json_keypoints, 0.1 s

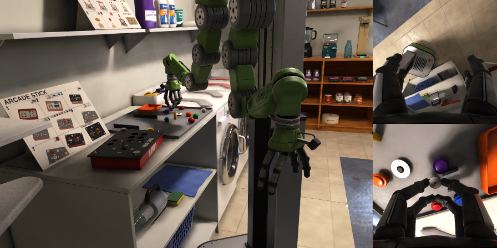R 187 -648 51, 0 -1 -100, 56 -83 1, 19, tips 19 -16 147, 18 19 146, -18 6 143, -18 -6 143. L 85 438 76, 0 0 -100, 92 39 0, 126, tips 18 74 147, 18 -74 147, -18 -74 147, -18 74 147. Base. Camera 498 1123 477, -20 -93 -29, -97 23 -5
{"right": {"points": [186.8, -646.9, 171.3, 176.0, -631.5, 51.2, 198.2, -664.0, 51.4], "thumb": [18.5, -16.2, 146.6], "index": [18.4, 19.2, 146.4], "middle": [-18.4, 6.2, 142.5], "ring": [-18.4, -6.3, 142.5]}, "left": {"points": [85.1, 437.6, 195.9, 152.4, 465.9, 75.9, 17.6, 409.6, 75.9], "thumb": [18.4, 74.0, 146.6], "index": [18.4, -74.0, 146.5], "middle": [-18.4, -74.0, 146.5], "ring": [-18.4, 74.1, 146.5]}, "base": [0.0, 0.0, 0.000]}

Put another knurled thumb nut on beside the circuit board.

{"right": {"points": [198.6, -624.6, 174.4, 188.5, -617.8, 54.4, 209.0, -632.1, 54.5], "thumb": [18.6, -3.9, 141.9], "index": [18.4, 1.2, 139.9], "middle": [-18.4, 1.2, 140.2], "ring": [-18.4, -1.2, 140.2]}, "left": {"points": [85.5, 437.8, 195.8, 152.8, 466.0, 75.7, 18.0, 409.6, 75.9]}, "base": [0.2, -0.1, -0.001]}
